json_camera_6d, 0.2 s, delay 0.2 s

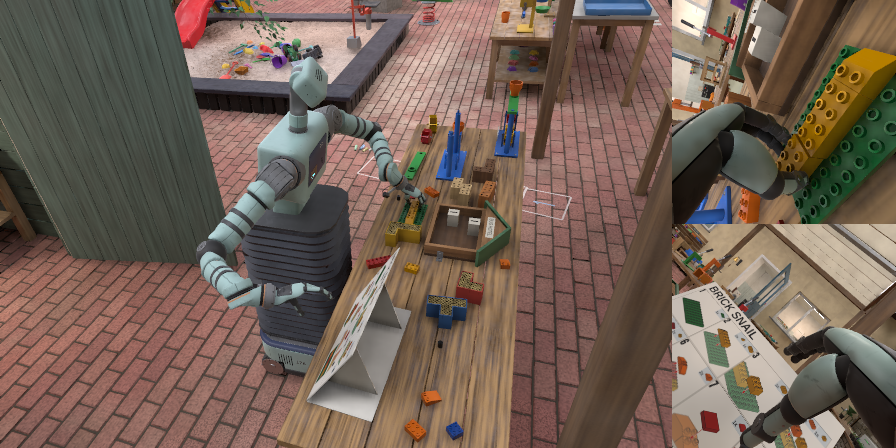R -57 215 1307, 67 57 48, 74 -57 -35, 81, tips 13 -10 103, 18 89 104, 3 90 105. L 332 -82 2054, 20 59 78, -94 -11 32, 26, tips 12 -20 104, 20 -59 105, 5 -59 105. Base. Camera 1946, -7 -80 -59
{"right": {"position": [-0.057, 0.215, 1.307], "rotation": [-0.076, -0.589, 0.804, 0.740, -0.574, -0.351], "gripper": 0.081, "thumb": [0.013, -0.010, 0.103], "index": [0.018, 0.089, 0.104], "middle": [0.003, 0.090, 0.105]}, "left": {"position": [0.332, -0.082, 2.054], "rotation": [-0.274, 0.797, -0.538, -0.941, -0.106, 0.322], "gripper": 0.026, "thumb": [0.012, -0.020, 0.104], "index": [0.020, -0.059, 0.105], "middle": [0.005, -0.059, 0.105]}, "base": [0.000, 0.000, 0.000]}

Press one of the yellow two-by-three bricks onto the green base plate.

{"right": {"position": [-0.057, 0.215, 1.307], "rotation": [-0.076, -0.589, 0.804, 0.740, -0.574, -0.351], "gripper": 0.081, "thumb": [0.013, -0.010, 0.103], "index": [0.018, 0.089, 0.104], "middle": [0.003, 0.090, 0.105]}, "left": {"position": [0.333, -0.073, 2.062], "rotation": [-0.275, 0.797, -0.539, -0.941, -0.107, 0.321], "gripper": 0.011, "thumb": [0.014, -0.042, 0.097], "index": [0.019, -0.047, 0.102], "middle": [0.005, -0.048, 0.101]}, "base": [0.000, 0.000, 0.000]}
